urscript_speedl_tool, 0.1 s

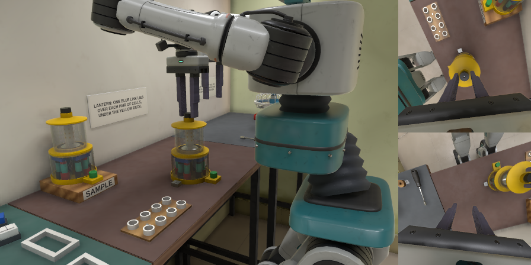R 47 134 1074, 0 100 0, -82 0 -58, 48. L -36 160 868, 0 100 -1, -75 0 66, 37. Base. Camera 367, -1 25 97, 100 2 0

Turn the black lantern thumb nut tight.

speedl(in_tool([0.000, 0.000, 0.000, 0.00, 0.00, 0.00]), a=5) # right
rq_move(159) # right
speedl(in_tool([0.001, -0.004, 0.001, 0.03, 0.07, -2.03]), a=5) # left
rq_move(182) # left
set_base([0.000, 0.000, 0.00])
